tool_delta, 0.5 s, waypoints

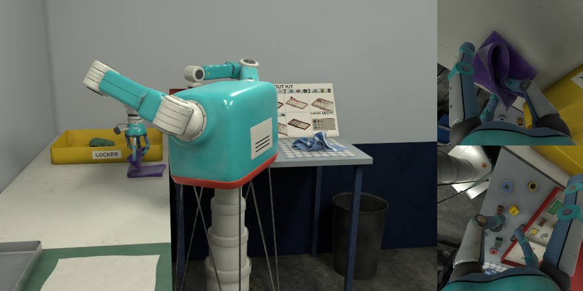R -103 413 1892, 0 100 -1, 20 1 98, 25, tips 0 -20 123, 96 0 108, 0 19 123, -96 0 109. L -324 493 1699, 0 100 -1, -100 0 -5, 3, tips 0 -3 120, 75 0 122, 0 -20 120, -85 0 117. Base. Camera 573, 0 26 97, 100 0 0

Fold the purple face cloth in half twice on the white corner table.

R500500500500500500499t500500500i500500500m500500500r500500500 L499458537500500501497t500478479i500500500m500534475r500500500 B500500500
